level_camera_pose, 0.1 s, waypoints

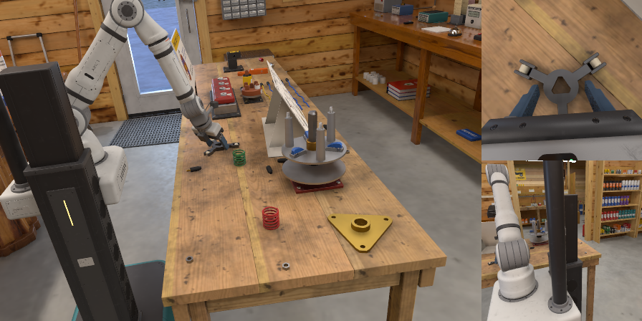R -151 619 1391, 28 87 41, 83 0 -56, 74. Base. Camera 638, -4 45 89, 100 9 0
R462655598528587541583500444074 B500500500

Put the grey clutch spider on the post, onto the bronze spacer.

R462655598529587541582500443030
